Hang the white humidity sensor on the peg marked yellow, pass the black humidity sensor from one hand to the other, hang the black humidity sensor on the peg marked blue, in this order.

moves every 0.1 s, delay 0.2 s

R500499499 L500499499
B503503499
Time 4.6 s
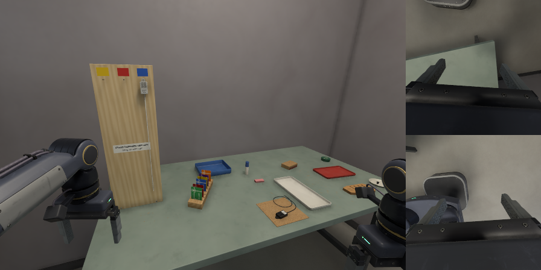C517 R582596311500600500600500502110e574549234 L428596337500600500400500499110e419548260

B510511497
B521522494
B531532491
B538539488
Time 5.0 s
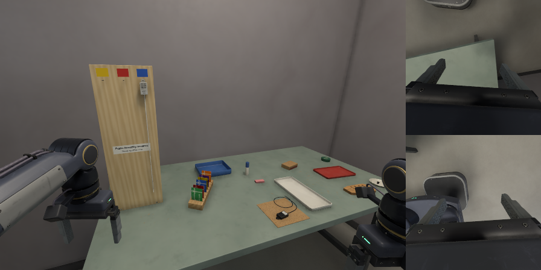C516 R581593309500600500600500500110e571546233 L428593337500600500400500500110e417546261

B541543487
B542545487
B540542488
R500500499 B536537489
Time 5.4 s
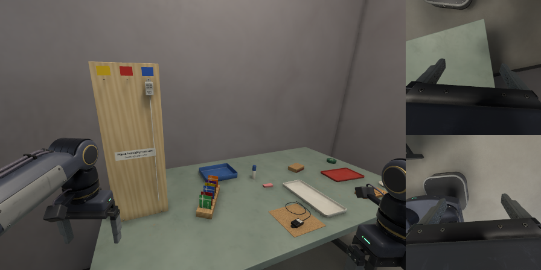C517 R581596317500600500600500501110e572549240 L428596344500600500400500499110e418549267

B528528491
B517518495
hold
hold
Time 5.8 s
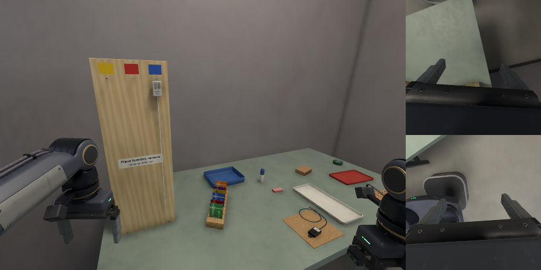C517 R585592312500600499600500501110e577545235 L432592339500600499400500499110e423544262

hold
hold
hold
hold
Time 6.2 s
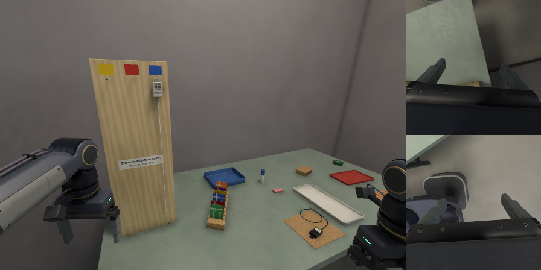C517 R586597310500600500600500501110e577549233 L432596337500600500400500499110e423549260

hold
L500498500501501502460
L501495501501503504460
L503492503502506507460
L504489504502508509460
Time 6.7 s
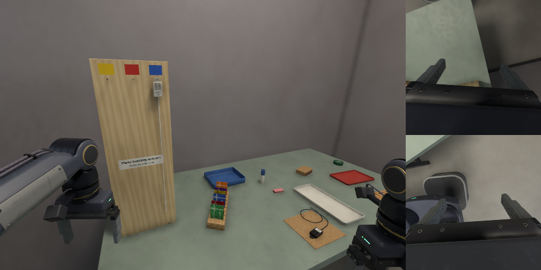C517 R586597310500600500600500501110e577549233 L432596337498600500400498500110e423549260

L504486506503510512460
L504483507504511514471
L505482508504512516500
L505482508504512516500
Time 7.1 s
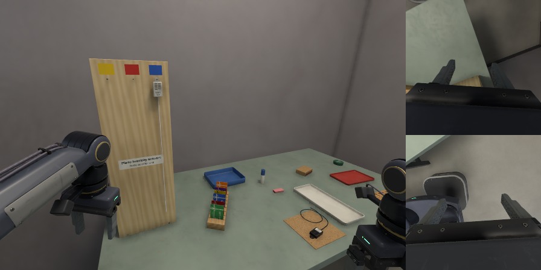C517 R586597310500600500600500501110e577549233 L434591339484599505402484512057e425549262

L505482508504512515500
L505482508504512515500
L505482508503512515500
L506482508503512515500
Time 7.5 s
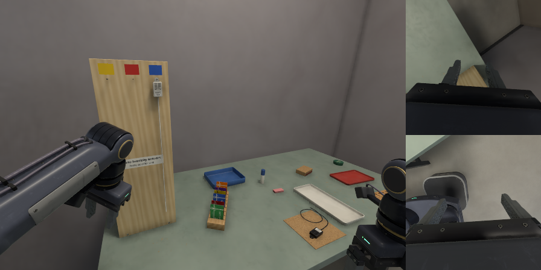C517 R586597310500600500600500501110e577549233 L436584343465592515411462526050e428548265

L506481509504512515500
L506481509504512515500
L506481509504512516500
L507481508504512516500
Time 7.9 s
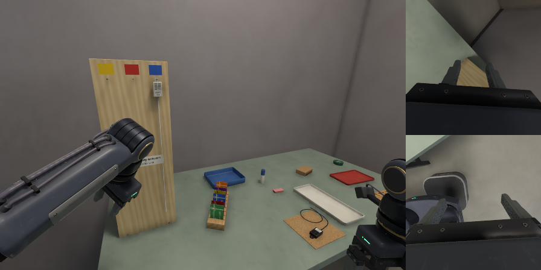C517 R586597310500600500600500501110e577549233 L438577347449582526427443538050e430548266

L506481508504512515500
L506480509504512515500
L507480509504512515500
L508481509504512515500
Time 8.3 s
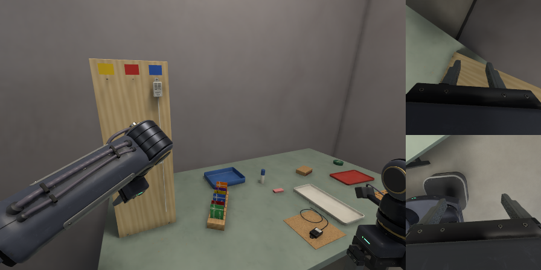C517 R586597310500600500600500501110e577549233 L441569351438568540449427546050e432548266

L508480509504512516500
L507480508504512515500
L508480508504512515500
L508480508504511515500
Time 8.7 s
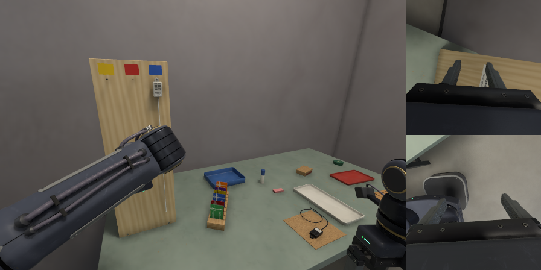C517 R586597310500600500600500501110e577549233 L444561355433551554475416548050e433547266

L508479508503510516500
L508479508502508517500
L508479508501507518500
L508480508500505518500
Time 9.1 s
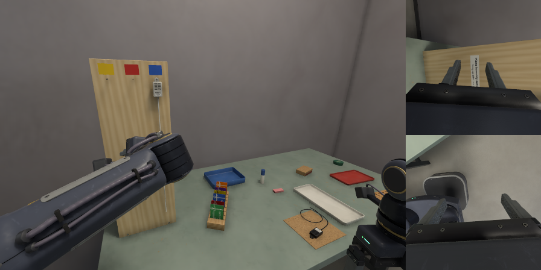C517 R586597310500600500600500501110e577549233 L448553359433534566501411546050e433547265

L508479508499504519500
L509478507499503519500
L509478507500503520500
L509478507500503520500
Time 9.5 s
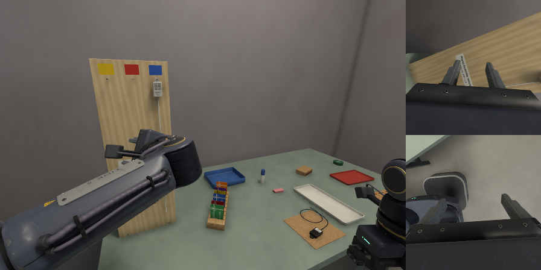C517 R586597310500600500600500501110e577549233 L452544363431516571528416546050e437547268

L509478507499503520500
L509478507499503519500
L510479508500503519500
L510478508500503519500
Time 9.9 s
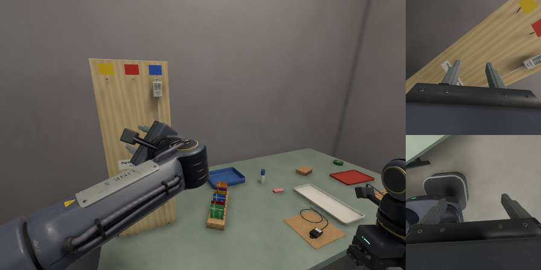C517 R586597310500600500600500501110e577549233 L456535366432498574552427545050e439547270

L510478507499503520500
L510478506499503520500
L511479507500503519500
L511479507500503519500
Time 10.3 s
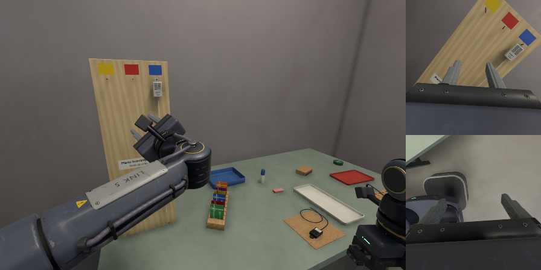C517 R586597310500600500600500501110e577549233 L460527369439481577572446544050e440547270

L511479507499503519500
L510479506499503519500
L511480507500503519500
L511480507500504519500
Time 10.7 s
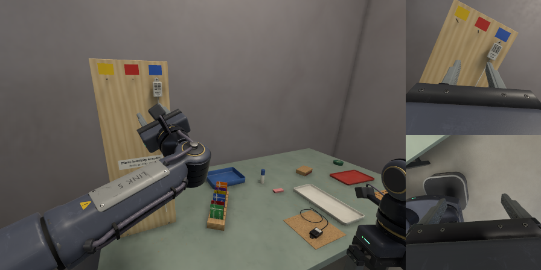C517 R586597310500600500600500501110e577549233 L465518373449466579585468541050e441547270

L510482506499503518500
L508484504499502515500
L506488503500502511500
L504492501500502507500
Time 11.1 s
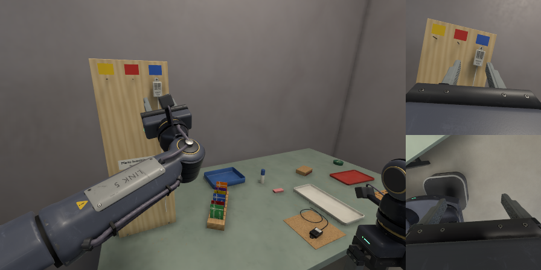C517 R586597310500600500600500501110e577549233 L469511376463456581592492538050e440547270

L501496500
hold
hold
hold
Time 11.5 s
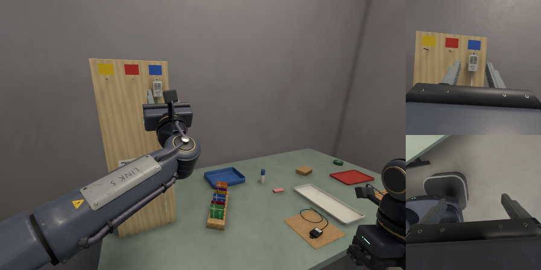C517 R586597310500600500600500501110e577549233 L471508377468453582593500536050e440547270

hold
L499499498
L499499497
L499498497
hold
L499499498
hold
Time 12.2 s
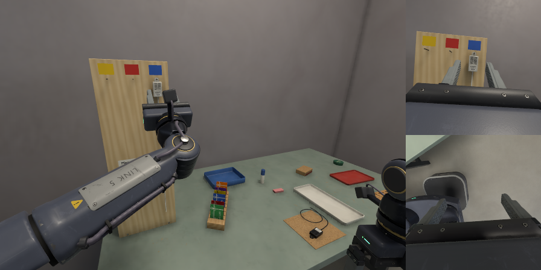C517 R586597310500600500600500501110e577549233 L471508377468453582593500536050e440547270

L499499499500500500494
L498499502
L497500506
L495500512
L493500518500499500500
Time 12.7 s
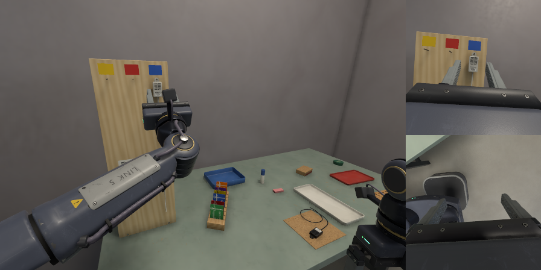C517 R586597310500600500600500501110e577549233 L471508378468453582593500536050e440547270

L490501524
L490501525
L490500524
L492499520
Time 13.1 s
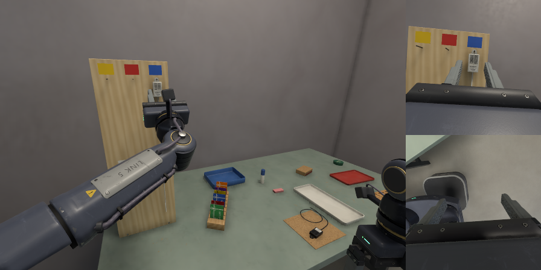C517 R586597310500600500600500501110e577549233 L467508388467453582593500537044e442549276

L493499515
L494500511
L496499507
L497499505
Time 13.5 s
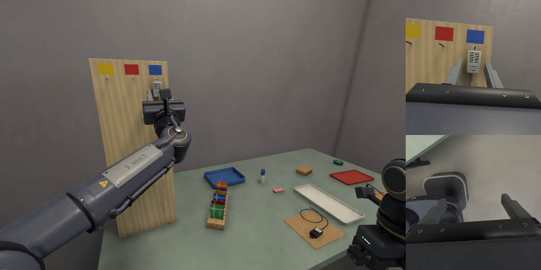C517 R586597310500600500600500501110e577549233 L465508395468453582593500537044e444551281

hold
hold
hold
L499499498500500500460
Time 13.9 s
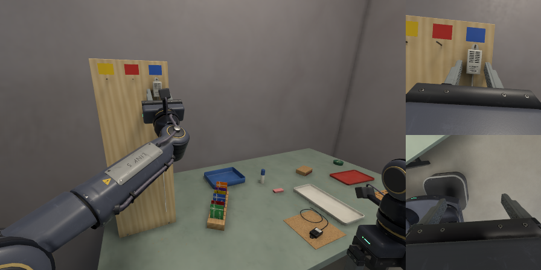C517 R586597310500600500600500501110e577549233 L464508396468453582593500537044e445551282

L499499499500500500460
L499499499500500500460
hold
L500500498500500500460
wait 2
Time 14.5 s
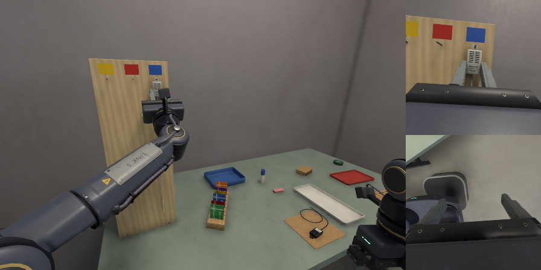C517 R586597310500600500600500501110e577549233 L464508397468453582593500537026e445551282

hold
hold
hold
hold
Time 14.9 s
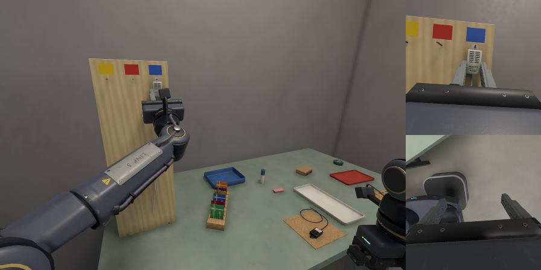C517 R586597310500600500600500501110e577549233 L464508396468453582593500537026e445551282

hold
hold
hold
hold
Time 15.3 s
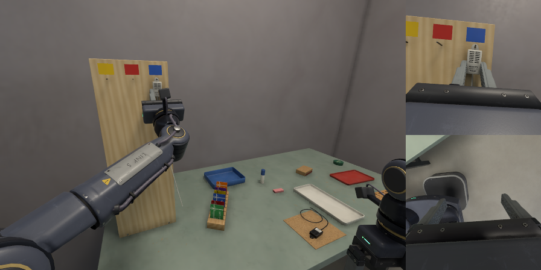C517 R586597310500600500600500501110e577549233 L464508396468453582593500537026e445551282

hold
hold
hold
hold
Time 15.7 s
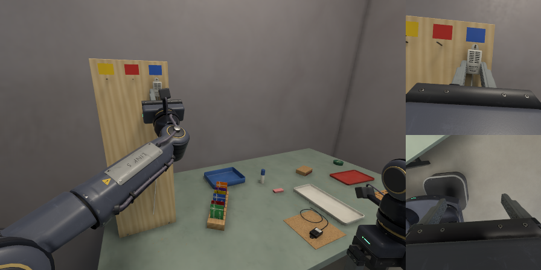C517 R586597310500600500600500501110e577549233 L464508397468453582593500537026e445551282

hold
hold
hold
hold
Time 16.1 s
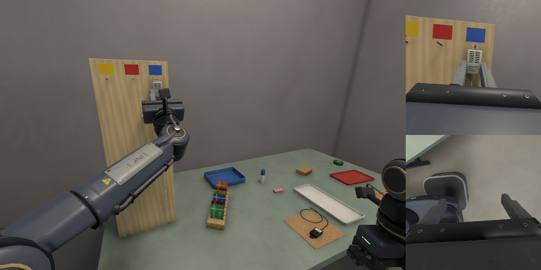C517 R586597310500600500600500501110e577549233 L464508397468453582593500537026e445551282

hold
L500500497
L500499496
L502499492
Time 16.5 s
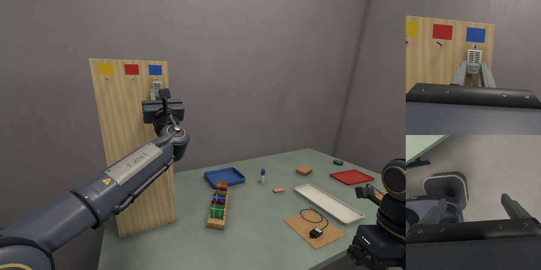C517 R586597310500600500600500501110e577549233 L464508397468453582593500537026e445551282

L502499489
L501499485
L498499483
L491498481
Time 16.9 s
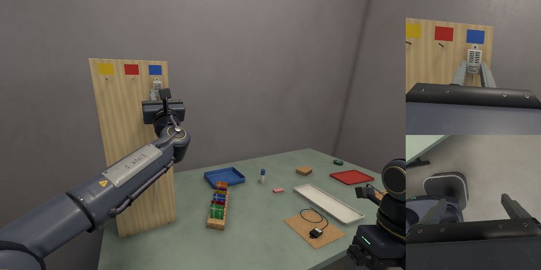C517 R586597310500600500600500501110e577549233 L465508393468453582593500537026e444550279

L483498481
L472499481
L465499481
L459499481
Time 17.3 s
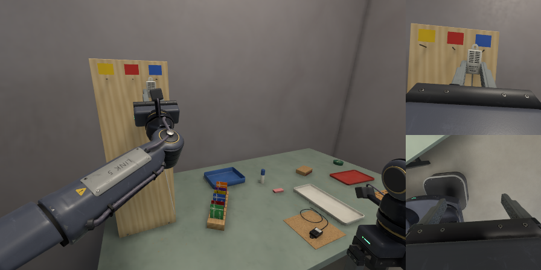C517 R586597310500600500600500501110e577549233 L459508386468453582593500537026e437548271

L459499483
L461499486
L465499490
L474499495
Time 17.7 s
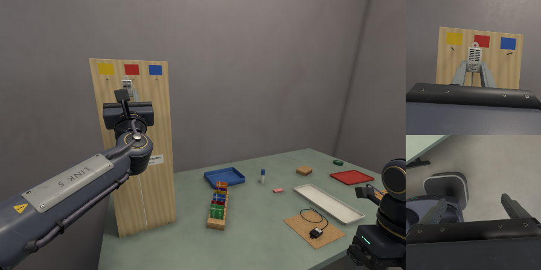C517 R586597310500600500600500501110e577549233 L443508379468453582593500537026e429547261

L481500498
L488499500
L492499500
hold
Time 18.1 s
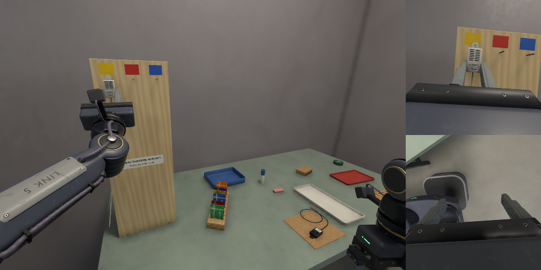C517 R586597310500600500600500501110e577549233 L435508378468453582593500537026e426548258

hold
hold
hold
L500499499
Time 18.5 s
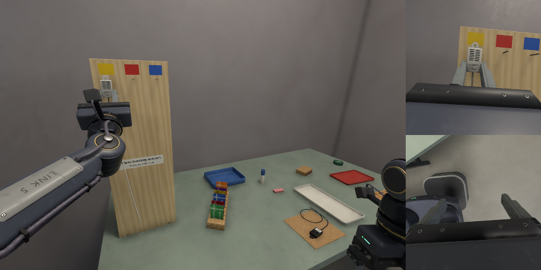C517 R586597310500600500600500501110e577549233 L433508378468453582593500537026e426548257

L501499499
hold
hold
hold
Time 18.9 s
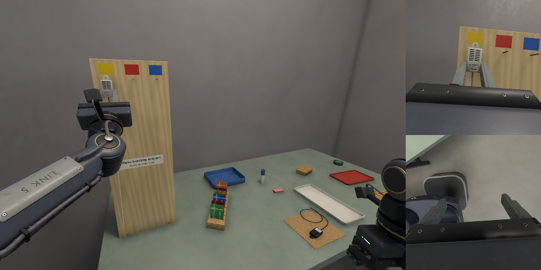C517 R586597310500600500600500501110e577549233 L434508379468453582593500537026e426548258

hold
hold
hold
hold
